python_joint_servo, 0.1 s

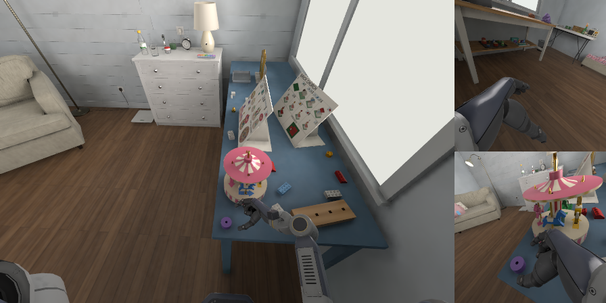R joints 35 -7 -31 95 52 -62 -10, 417 -24 823, -12 76 -64, 99 15 0, 50, tips 15 2 125, 15 91 126, 7 44 74, -10 41 66, -21 39 60. L joints -42 -37 2 67 -28 -84 -134, 45 439 628, 37 67 -65, 87 -49 0, 96, tips 15 12 123, 21 -106 124, 4 -106 125, -13 -107 122, -28 -104 102. Torso joints 607. Base. Head 3 45. Camera 112 5 1471, 71 4 -71, 5 -100 0
right.servo_j([0.604, -0.124, -0.542, 1.654, 0.905, -1.082, -0.177])
right.gripper.move(0.050)
right.move_thumb(0.015, 0.002, 0.125)
right.move_index(0.015, 0.091, 0.126)
right.move_middle(0.007, 0.044, 0.074)
right.move_ring(-0.010, 0.041, 0.066)
right.move_little(-0.021, 0.039, 0.060)
left.servo_j([-0.736, -0.654, 0.028, 1.176, -0.490, -1.472, -2.335])
left.gripper.move(0.096)
left.move_thumb(0.015, 0.012, 0.123)
left.move_index(0.021, -0.106, 0.124)
left.move_middle(0.004, -0.106, 0.125)
left.move_ring(-0.013, -0.107, 0.122)
left.move_little(-0.028, -0.104, 0.102)
torso.move(0.607)
base.move(0.000, 0.000, 0.000)
head.move(0.054, 0.785)

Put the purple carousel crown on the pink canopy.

right.servo_j([0.674, -0.134, -0.608, 1.648, 0.897, -1.079, -0.190])
right.move_index(0.015, 0.092, 0.125)
right.move_middle(0.006, 0.043, 0.073)
left.servo_j([-0.735, -0.652, 0.028, 1.174, -0.490, -1.471, -2.335])
